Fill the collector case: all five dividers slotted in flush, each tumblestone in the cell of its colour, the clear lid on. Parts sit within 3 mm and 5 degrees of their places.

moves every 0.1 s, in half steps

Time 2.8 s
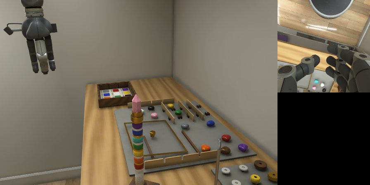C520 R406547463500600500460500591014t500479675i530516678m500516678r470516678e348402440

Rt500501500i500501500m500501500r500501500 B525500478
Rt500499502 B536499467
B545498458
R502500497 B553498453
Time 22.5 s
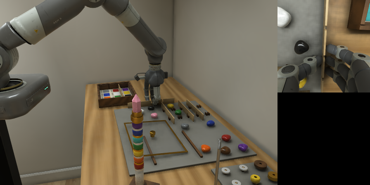C520 R512611529498599511481489598006t500484676i530514678m500514678r470514678e454482470

Rt500504500i500496500m500496500r500495500
Rt500502500i500495500m500495500r500495500
Rt500501500i500499500m500499500r500499500
Rt500509496i500497498m500496498r500496498
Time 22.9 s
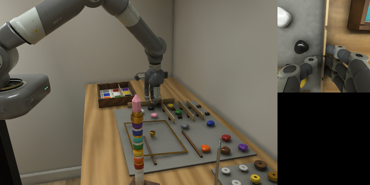C520 R512611529498599511481489598001t500486676i530510678m500510678r470510679e454482470

Rt500518491i500493496m500493496r500492496
Rt500523488i500489495m500489495r500489495
Rr500489495
Ri500488495m500489495
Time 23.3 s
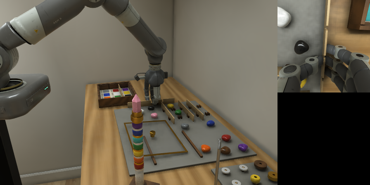C520 R512611529498599511481489598000t500488675i530510677m500510677r470509678e454482470

hold
hold
R500478500
R499454502500502500500
R485438507500510500500
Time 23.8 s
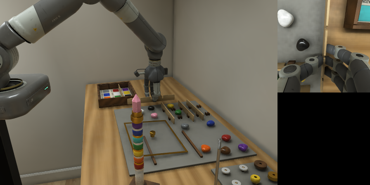C520 R512605529498599511483489598000t500488675i530510677m500510677r470509678e453480470

R471438514500520500500
R458456522500530500500
R453476526500536500500
R452490528499536502500
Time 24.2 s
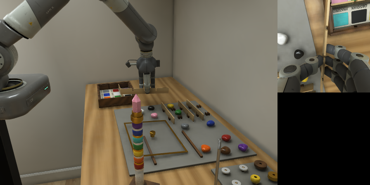C520 R503596534501599512506488599000t500488675i530510677m500510677r470509678e444470472

R452496528499536502500
R452498528500536500500
R450498526500536500500
R450496526500536500500
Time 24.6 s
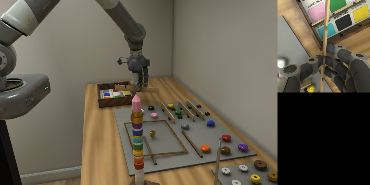C520 R491596541504599511534489593000t500488675i530510677m500510677r470509678e436465478

R450498526500536500500
R450498526500538500500
R452498528500536500500
R451496529500536500500
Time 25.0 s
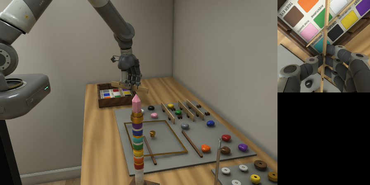C520 R482595546507599510556488582000t500488675i530510677m500510677r470509678e428461485

R450498526499536502500
R450496526500536500500
R452496528500538500500
R449498528500538500500
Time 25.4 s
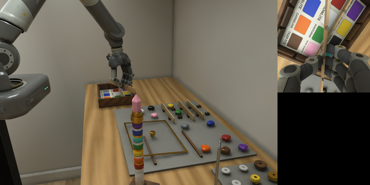C520 R471595552509599507577488562000t500488675i530510677m500510677r470509678e419459491

R452498528500536500500
R452498528500536500500
R450498526500536500500
R451502525500536500500
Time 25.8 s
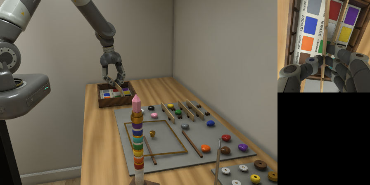C520 R459594559511599505593488535000t500488675i530510677m500510677r470509678e410458497

R457510524500532500500
R469520517500522500500
R482524512500514500500
R492516504
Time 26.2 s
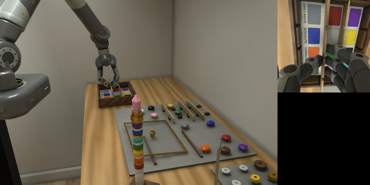C520 R453599563511599502597488519000t500488675i530510677m500510677r470509678e405460503

hold
R499500497500500500500
R500500500
hold
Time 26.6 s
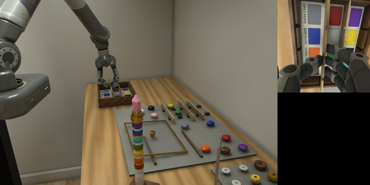C520 R453599563511599502597488519000t500488675i530510677m500510677r470509678e405461503

R498508499
R497516498497498501500
R498522499
R500522500e500512514
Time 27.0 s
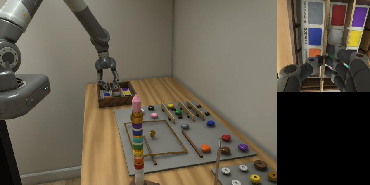C520 R452603563511599501597489520000t500488675i530510677m500510677r470509678e405463505

R500520500e499510512
R500520500r500488494e503510509
R500522500e505512511
R500520500
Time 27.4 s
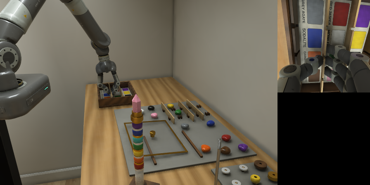C520 R452608563511599501597489520000t500488675i530510677m500510677r470509677e406465508

R500518500
R500518500
R500512500
hold
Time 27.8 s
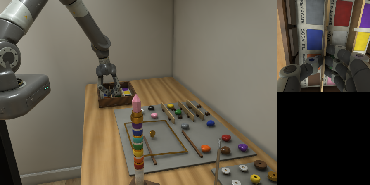C520 R452610563511599501597489520000t500488675i530510677m500510677r470509677e407467509

hold
Rt500511496i500494498m500494498r500494498
Rt500499500i500499500m500499500r500499500
Rt500498500i500501500m500501500r500501500
Rt500498500i500503500m500503500r500503500
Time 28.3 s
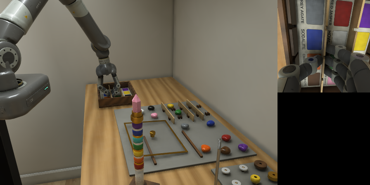C520 R452611563511599501597489520002t500486676i530511678m500511678r470510678e407467509

hold
Rt500499500
hold
Rt500499500i500501500m500501500r500502500
Rt500498500m500502500
Ri500501500r500502500
Ri500501500
hold
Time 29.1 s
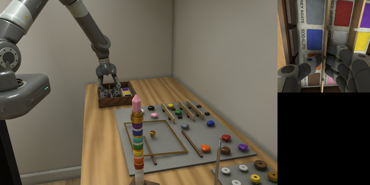C520 R452611563511599501597489520008t500483676i530514678m500515678r470515678e407467509

hold
R500478500
R502454497
R515438486
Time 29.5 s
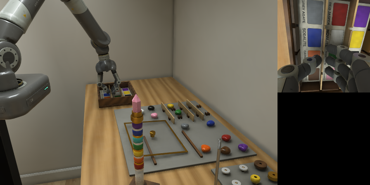C520 R453604562511599501597489520008t500483676i530515678m500515678r470515678e406464507

R534434472
R558452455
R575476440
R583492433500502500500
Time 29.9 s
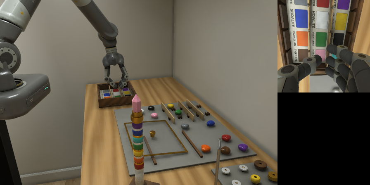C520 R467595551511599501597489520008t500483676i530515678m500515678r470515678e409459498

R585496432
R585496432
R585498432
R584498431
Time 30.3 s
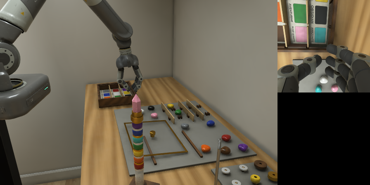C520 R486595536511599502597489520008t500483676i530515678m500515678r470515678e419459491

R583498433500502500500
R584498431
R585498432
R584496434
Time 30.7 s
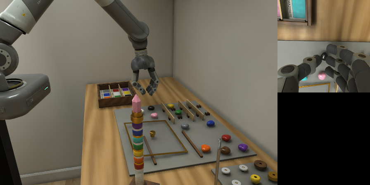C520 R502594523511599501598489519008t500483676i530515678m500515678r470515678e429462484

R583498433501502498500
R581504435
R574510439
R552518460
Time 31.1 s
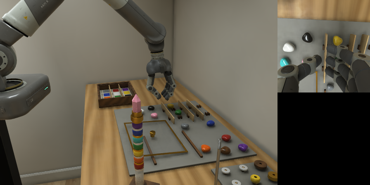C520 R522595507511599502598489518008t500483676i530515678m500515678r470515678e439467477

R526524479
R510518492500500500500
hold
hold
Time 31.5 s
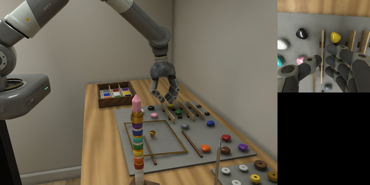C520 R524598505511599502598489518008t500483676i530515678m500515678r470515678e442470476

hold
hold
R503504485t500497500i500503500m500503500r500503500
R507512468
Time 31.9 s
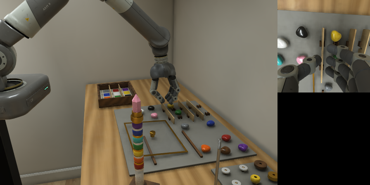C520 R524599503511599502598489518011t500482676i530516678m500516678r470516678e442470476

R512522455r500502500
R513530453500498500500
R507538468
R502542489
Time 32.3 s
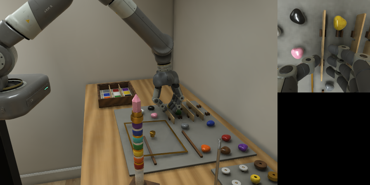C520 R526606495511599502598489519014t500480676i530517678m500518678r470517678e446473472

R500536500
R500526500
R498512499
R498504499
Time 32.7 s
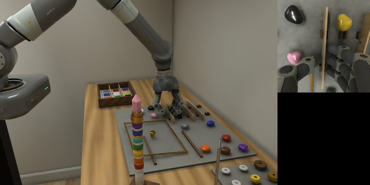C520 R526611495511599502598489519014t500480676i530517678m500518678r470517678e449476473

hold
hold
Rt500504500i500496500m500496500r500495500
hold
Rt500504500i500496500m500496500r500495500
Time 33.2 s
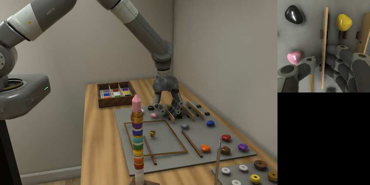C520 R526611495511599502598489519008t500483676i530514678m500515678r470514678e449476473

Rt500504500i500495500m500495500r500499500
R500500500t500504500r500501500
Rt500504500i500495500m500495500r500501500
Rt500499500i500495500m500495500
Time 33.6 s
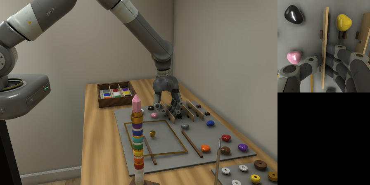C520 R526611495511599502598489519002t500486676i530511678m500511678r470514678e449476473

Rt500504498i500498499m500498499r500496499
Rt500513494i500495497m500495497r500492497
Rt500522489i500491495m500491495r500488495
Rt500522489i500489495m500489495
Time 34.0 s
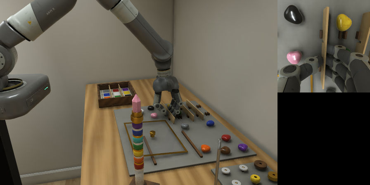C520 R526611495511599502598489519000t500488675i530510678m500510678r470511677e449476473

Rm500488495
hold
Ri500488495
hold
R500488500
R500468500
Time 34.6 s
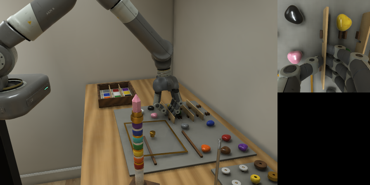C520 R526610495511599502598489519000t500488675i530509678m500510678r470511677e448475473

R490448510500506500500
R475436529500514500500
R459444549500524500500
R447466563500532500500
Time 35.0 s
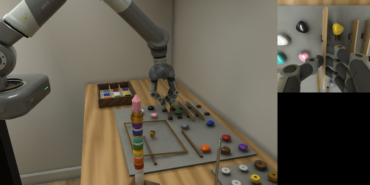C520 R521598501512599501599488508000t500488675i530509677m500510678r470511677e440468476

R442486570500536500500
R440494573500538500500
R438496572499538502500
R440498570499536502500
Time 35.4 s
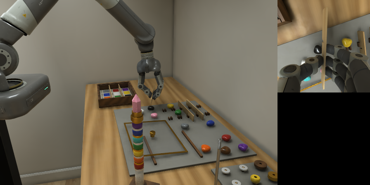C520 R509596515512599498598488483000t500488675i530509677m500510678r470511677e430465488

R440498570500536500500
R440498570500536500500
R440496570500536500500
R441498571500536500500
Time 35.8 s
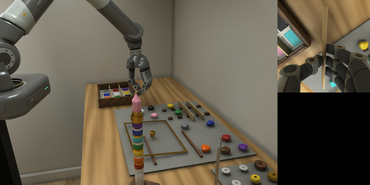C520 R494595533510599495587488453000t500488675i530509677m500510678r470511677e420465498

R440498573500538500500
R438498572499538502500
R440498570500536500500
R442498570500536500500
